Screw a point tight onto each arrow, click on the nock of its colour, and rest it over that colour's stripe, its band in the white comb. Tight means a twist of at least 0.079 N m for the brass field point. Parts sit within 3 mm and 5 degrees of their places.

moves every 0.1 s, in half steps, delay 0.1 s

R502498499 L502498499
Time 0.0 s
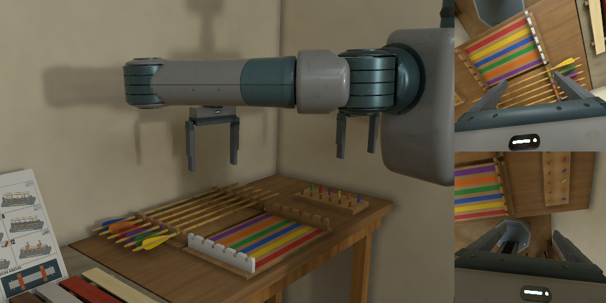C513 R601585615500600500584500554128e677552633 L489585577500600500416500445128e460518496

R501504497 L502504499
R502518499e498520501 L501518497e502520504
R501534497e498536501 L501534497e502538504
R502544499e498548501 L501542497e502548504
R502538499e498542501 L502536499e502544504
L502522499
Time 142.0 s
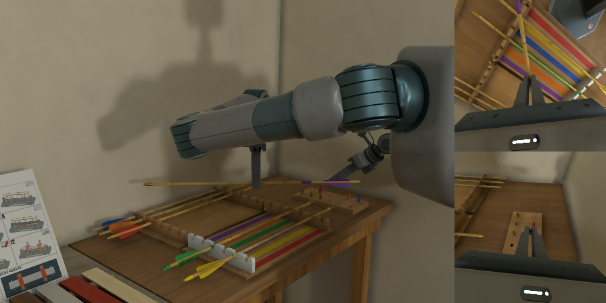C513 R597624673438564546569515571008e698600584 L522608602502600500506500400007e481551527

R574444370419586576500e504592355 L507496505
R576444366415588580500 L512498516
R578446365412586579500 L524500530
R576448366410584580500 L534500546
R571450369411578578500 L542498553501500502500
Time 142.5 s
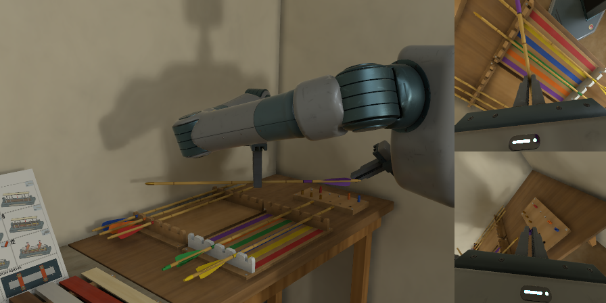C513 R611613648435557550566575502008e700618555 L523608604502600500506500400007e483551529

R559454377417570575500 L544498556
R533466399431554563500 L537498548
R507478423448540548500 L528498538
R490490453469524529500 L515496522
R485494474
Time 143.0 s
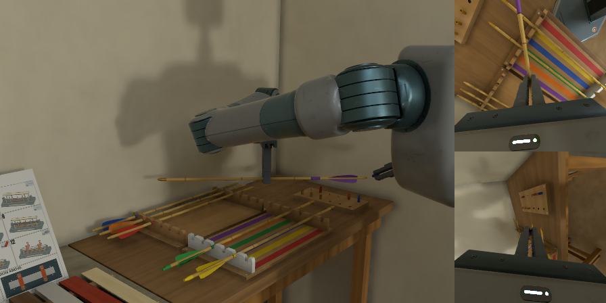C513 R622605625431551552512578439008e687627530 L531608614502600500506500400007e492551539

R488498490494504505500 L503498501
R493498495498500501500
L504498498
hold
hold
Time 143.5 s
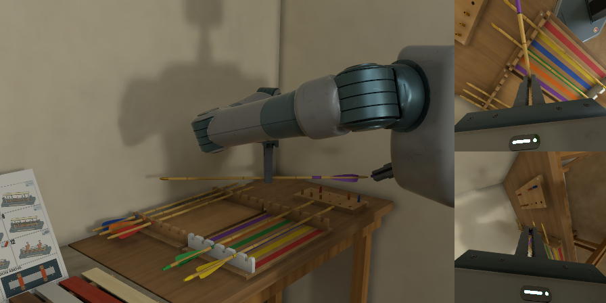C513 R619604622431550552504574433008e682628527 L532608616502600500506500400007e493551540

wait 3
L499498498
hold
hold
R502500499
R502502499
R497504499
R490502498
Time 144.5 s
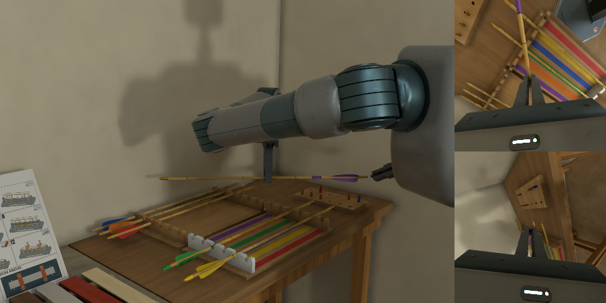C513 R619605622431551552504574433008e682628527 L532608616502600500506500400007e493551540

R482500495
R476498496
R473498495
R471498496
R471498496 L501496497
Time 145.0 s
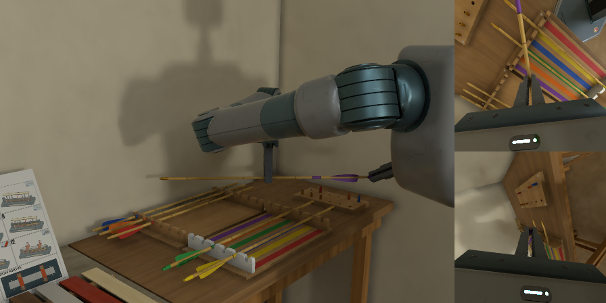C513 R616605622431551552504574433008e679628526 L532608616502600500506500400007e493551540

R471496496
R473496495
R477496494 L508498498
hold
hold
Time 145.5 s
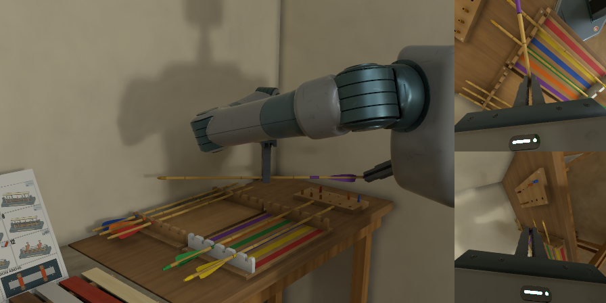C513 R612605622433552553504574433008e675628526 L530608615501600500507500400007e492551540

R488498495
R496498496
R505496497
R514496497
R519498497
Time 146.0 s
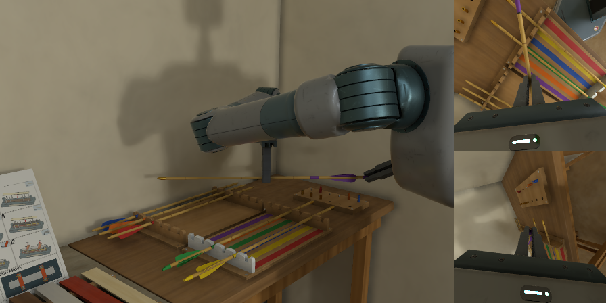C513 R613605622432551553504574433008e676629526 L531608616501600500507500400007e492551540

R517498498
R514500497
hold
hold
R507498501
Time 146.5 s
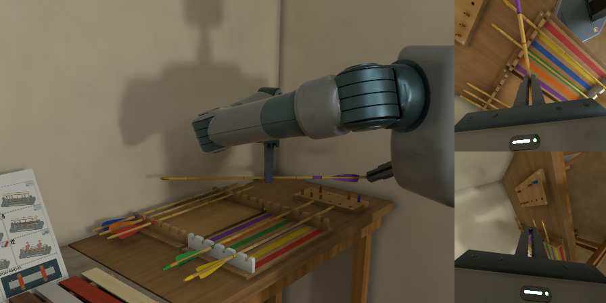C513 R615605622431550552504574433008e679628526 L533608616501600500506500400007e493551540

hold
hold
R506498499500500500516
hold
hold
hold
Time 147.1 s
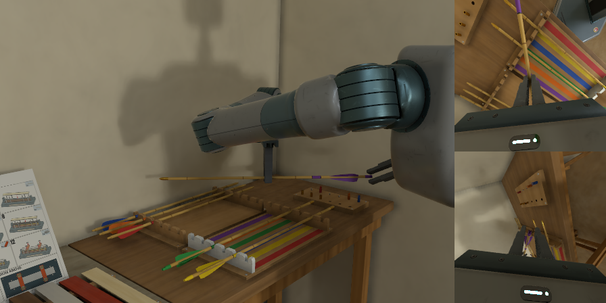C513 R615605622431550552504574433024e679628526 L532608616502600500506500400007e493551540

R511498499 L495498498
R525498501 L483498497
R543498501 L471496492500502500500
R556498501 L464496482500508500500
R554498500 L476492465500524500500
R538498499 L501488444500542500500e469494469
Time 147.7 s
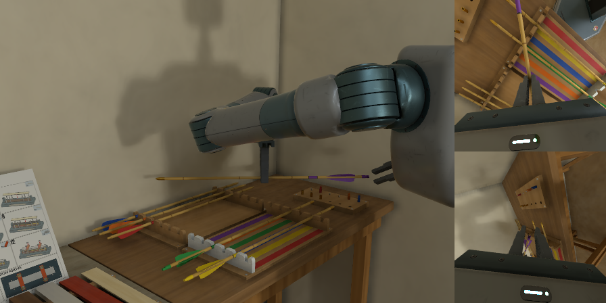C513 R621605622431550552504574433024e684628526 L528608615502600500505500400007e491551538

R516502505503498501500 L529482419500564500500e464490464
R502508517507494505500 L549480396498582501500
R490522538517486512500 L556478387498596501500
R482538563529476522500e518498500 L555480395497602499500
R476550583538468528500e518494513 L545484415497606499500
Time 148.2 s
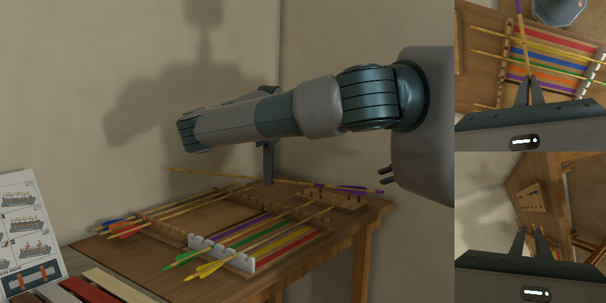C513 R625606624429548551505576435024e688628526 L531605602501600500468501405007e483549531

R476556597544466534500e511492535 L530488443497606499500
R480550590541472533500 L514496466498606501500
R489538572533482526500 L499500485498604501500
R494522546524490517500 L479512495499602503500
L454524503500600504500
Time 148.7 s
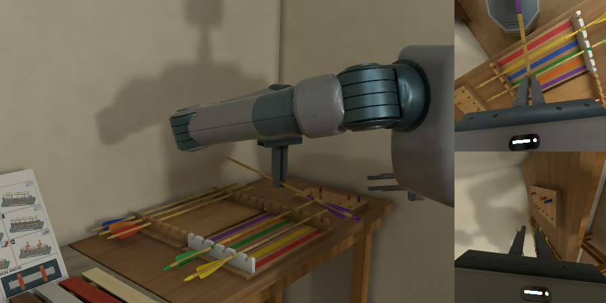C513 R620617642411518542499591459024e690626532 L538603588500600499409500459007e480547527

R498502505 L423544507502596508500
L393560513504594512500
L374574516505590515500
L366582517505588515500e469504446
L377588517505578515500
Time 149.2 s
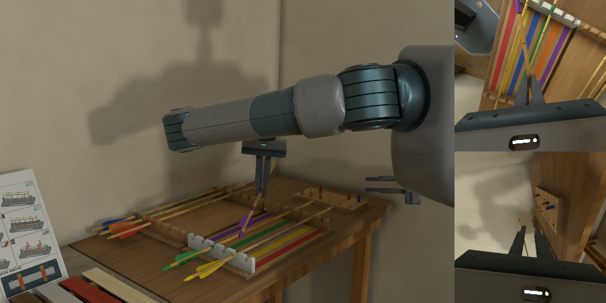C513 R620618645410512541496593465024e689626534 L522612590495600501404495527007e476547521

L397592513504564513500
L428582509504546509500
L458562505
L481536503504514503500
hold
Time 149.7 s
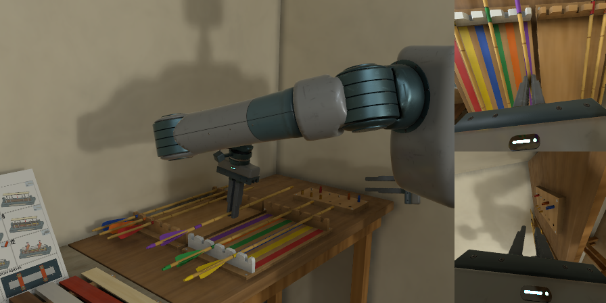C513 R619618645410512541496593464024e689626534 L503630593489599507424487564007e472550513

L500504500501502502500
hold
hold
hold
hold
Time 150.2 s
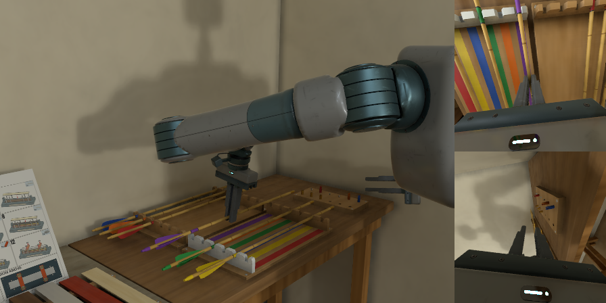C513 R619618645410512541496593464024e689626534 L502632593488599508426486565007e472551513

hold
L504500498
L504506498502502499500
L504518498
L502526499
L502526499
L502520499
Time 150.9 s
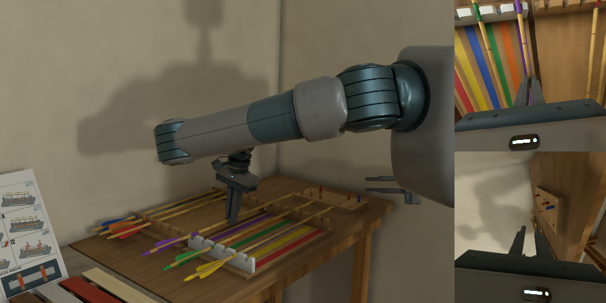C513 R619618645410512541496593464024e689626534 L502635593489599508426486566007e473553512

hold
L501504497500500500515
hold
hold
hold
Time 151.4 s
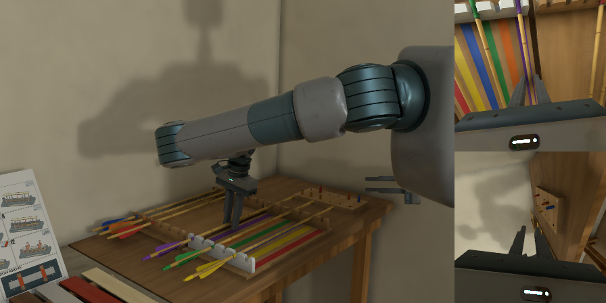C513 R619618645410512541496593464024e689626534 L502638593489599508426486566022e473554512

L502496499
L502484499
L502470499
L494452505
L481442516501500502500
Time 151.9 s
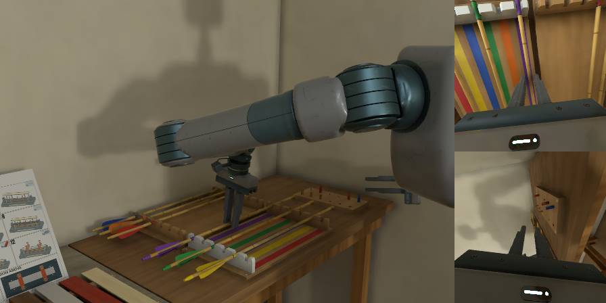C513 R619618645410512541496593464024e689626534 L502635593489599508426486566022e473553512

L455450540504500504500
L428466562505500506503e506474526
L400482586508500507500e514480538
L384492600509500509500e524488548
L382494601512500510500e528494553
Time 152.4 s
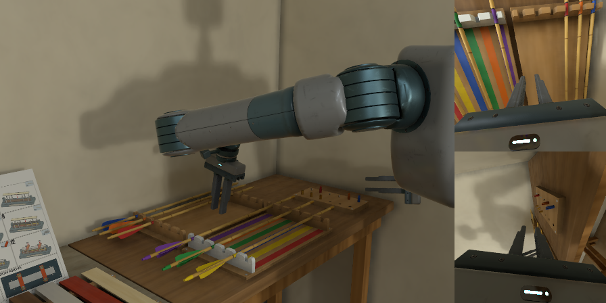C513 R619618645410512541496593464024e689626534 L490628604486598511426482565025e473548516

L392496594512500510500e532496556
L417496570
L442496549505500506500
L469496527504500504500
L486496512
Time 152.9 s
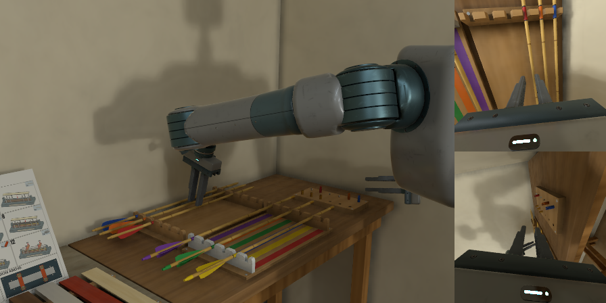C513 R619618645410512541496593464024e689626534 L471627621482597516427476564025e479547525

hold
hold
hold
L500510500
L496522502
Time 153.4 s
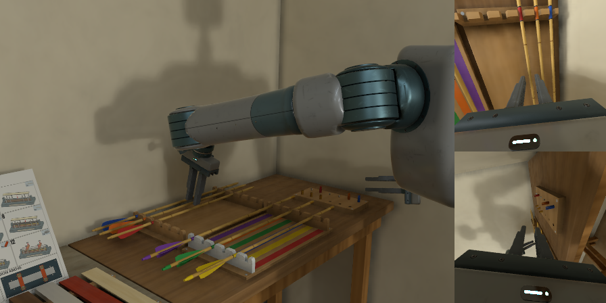C513 R619618645410512541496593464024e689626534 L470627622481597517428474564025e479547526

L494542505
L490554507
L493552508
L493540504
hold
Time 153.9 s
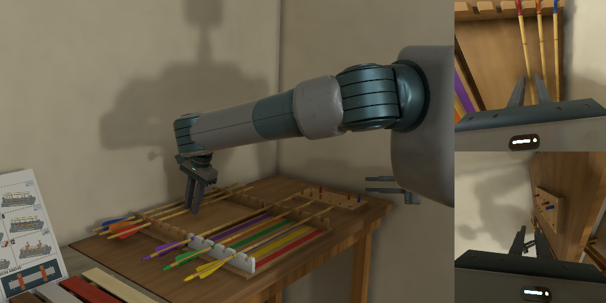C513 R619618645410512541496593464024e689626534 L469635623481597517428474564025e482551528

R501498497 L500506500500500500475
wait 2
L501498497
hold
L501496497
L501488497
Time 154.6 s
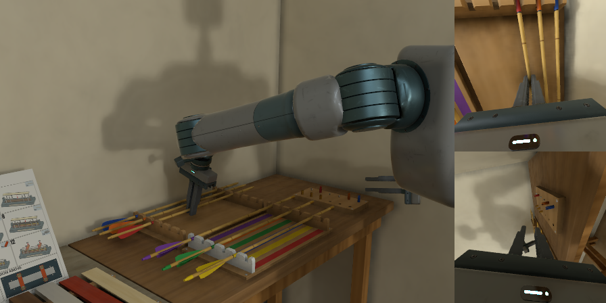C513 R619618645410512541496593464024e689626534 L468638624481597517428474564007e483553529

L501466497
L501440497501500502500
L505414497504502507500
L513400498506502517500
L521396498510506533500e478450491
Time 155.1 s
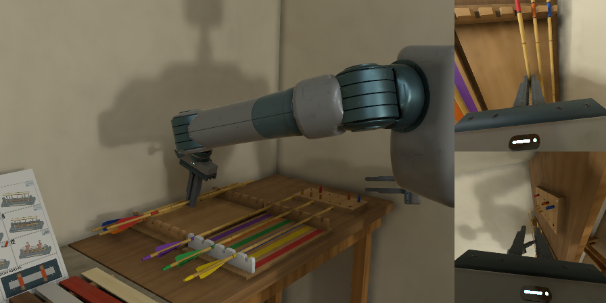C513 R619618645410512541496593464024e689626534 L468629623479596518428472564007e481549527

L530394503514510551500
L540388509518516567500
L550376520519524578500
L561362532519530582500
L571352545515536584500e532448556
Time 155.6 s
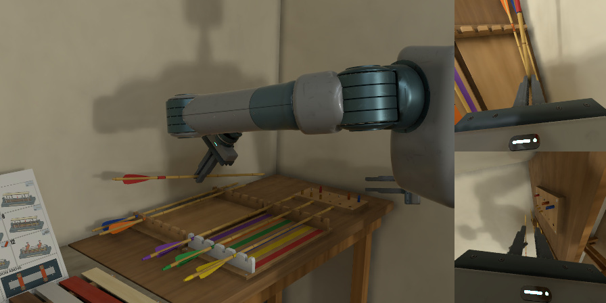C513 R619618645410512541496593464024e689627534 L475606625446578532453440565007e477540526

L583344555510542582500
L599340565505546582500
L617340574500548580500
L635342578496548578500e578424584
L655350584493548575500e589414585
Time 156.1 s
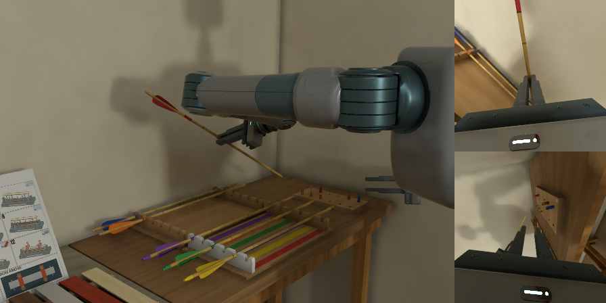C513 R619618645410512541496593464024e689627534 L491578636426540554508426567007e486528539

L673360584489548572500e599410583
L691378584486550572500e612416581
L704390582485550568500e620420575
L714410577484550566500e625428568
L721428571484550562500e627432558
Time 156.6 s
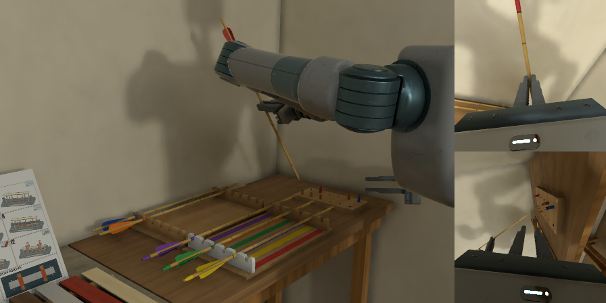C513 R619618645410512541496593464024e689626534 L527551654437509577564450558007e507510556

L723446563482550558500
L714462557482550554500
L684486543484544544500
L647508532486538534500e575480521
L596530517490526521500
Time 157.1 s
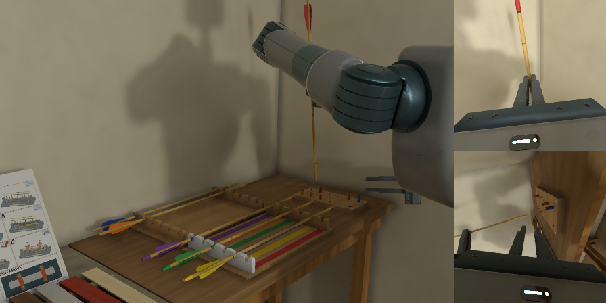C513 R620618645410512541496593464024e689627534 L571540667465498594593489535007e531499565

L554542509494516510500
L523544502
L506538499
L501524497
L498512496500500500500
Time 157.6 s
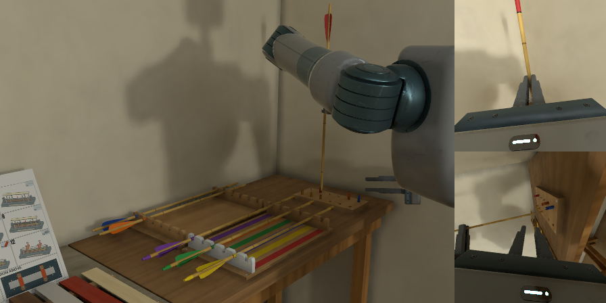C513 R619618645410512541496593464024e689626534 L584548670477500597597500523007e538501568

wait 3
L498498496
hold
hold
L497498495
hold
hold
